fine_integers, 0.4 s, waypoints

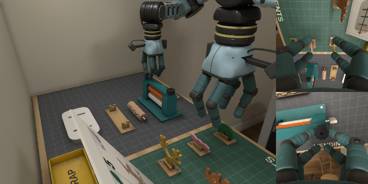R 385 -206 110, 0 0 -100, 20 -98 0, 22, tips 18 -19 131, 19 18 132, -19 11 129, -19 -10 129. L 336 201 191, 0 0 -100, 94 33 0, 39, tips 18 28 131, 19 -27 131, -19 -28 131, -19 28 131. Base. Camera 534 510 411, -11 -88 -46, -99 14 -3
38474,-20604,10958,31254,3120,-61,2165,1835,-1936,13131,1857,1849,13154,-1857,1103,12883,-1857,-1042,12867,33647,20097,19067,-18116,-25651,-8,3931,1850,2805,13081,1857,-2747,13076,-1857,-2768,13080,-1857,2797,13089,0,0,0

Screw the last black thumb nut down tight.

38455,-20319,11038,31443,1201,16,2888,1828,-2383,13155,1857,2318,13191,-1857,1454,12890,-1857,-1396,12875,33659,20108,19061,-18114,-25648,-21,3930,1850,2817,13081,1857,-2766,13075,-1857,-2758,13079,-1857,2819,13089,-10,-15,1
